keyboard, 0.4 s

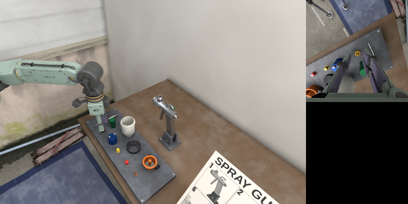R -192 577 493, 0 100 0, -19 0 98, 33. Base. Camera 1466, 3 67 74, 100 -5 0

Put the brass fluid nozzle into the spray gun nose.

> d1 f7 w1 e1 x2
